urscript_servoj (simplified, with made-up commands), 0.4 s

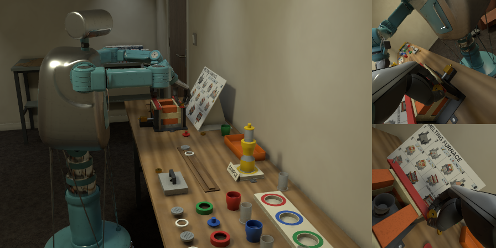R joints 96 -1 -93 80 54 -72 71, 535 113 146, 0 0 -100, 95 30 0, 17, tips 9 30 124, 22 60 125, 4 64 125. L joints 87 70 -81 101 122 -78 -77, 416 302 146, 1 -1 -100, 22 98 0, 16, tips 21 -31 124, 20 -65 125, 3 -60 125. Torso joints 291. Base. Camera 134 -1804 699, 20 92 -32, 98 -22 -1
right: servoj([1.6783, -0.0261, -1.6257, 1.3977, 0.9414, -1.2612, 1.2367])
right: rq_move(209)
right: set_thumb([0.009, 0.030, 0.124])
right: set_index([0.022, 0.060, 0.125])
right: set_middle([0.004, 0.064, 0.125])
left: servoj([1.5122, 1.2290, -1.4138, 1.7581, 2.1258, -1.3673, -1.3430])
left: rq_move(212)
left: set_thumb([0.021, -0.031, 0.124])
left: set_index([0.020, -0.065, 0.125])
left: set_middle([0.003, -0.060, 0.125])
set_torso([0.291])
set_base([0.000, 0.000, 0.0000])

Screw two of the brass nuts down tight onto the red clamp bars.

right: servoj([1.6759, -0.0720, -1.6243, 1.3703, 0.9040, -1.3844, 1.4141])
right: rq_move(255)
right: set_thumb([0.023, 0.056, 0.114])
right: set_index([0.020, 0.045, 0.120])
right: set_middle([0.004, 0.052, 0.120])
left: servoj([1.5163, 1.1595, -1.4044, 1.6977, 2.1341, -1.4954, -1.4763])
left: rq_move(253)
left: set_thumb([0.010, -0.054, 0.115])
left: set_index([0.021, -0.049, 0.119])
left: set_middle([0.004, -0.054, 0.122])
set_base([0.000, 0.000, 0.0001])
